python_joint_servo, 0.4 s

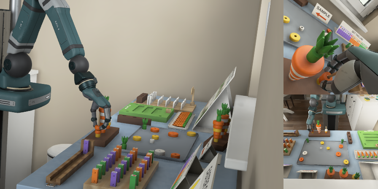R joints 23 15 131 -2 0, 494 -171 71, 0 0 -100, 92 -39 0, 21, tips 16 28 124, 24 62 125, 7 65 125. Torso joints 487. Base. Camera 1016 -1806 515, -22 96 -18, 97 24 10
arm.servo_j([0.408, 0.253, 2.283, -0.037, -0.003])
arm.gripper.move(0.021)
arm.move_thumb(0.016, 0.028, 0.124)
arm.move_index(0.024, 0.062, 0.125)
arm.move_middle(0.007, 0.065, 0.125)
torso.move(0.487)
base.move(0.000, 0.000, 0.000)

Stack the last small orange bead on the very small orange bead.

arm.servo_j([0.407, 0.257, 2.284, -0.041, -0.003])
arm.gripper.move(0.026)
arm.move_thumb(0.015, 0.024, 0.123)
arm.move_index(0.024, 0.066, 0.125)
arm.move_middle(0.007, 0.069, 0.125)
